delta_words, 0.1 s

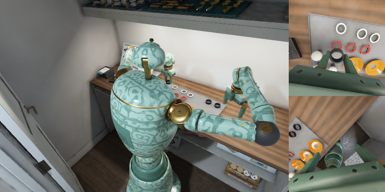R 406 685 680, -1 100 -1, 28 -1 -96, 110. L 113 811 1170, 0 100 -1, 67 -1 -74, 42. Base. Camera 1772, -7 63 78, 99 10 0

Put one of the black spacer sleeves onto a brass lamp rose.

R right 0 tipaway 0 L left 48 away 26 ccw 3 tipleft 1 close 3 B500500500
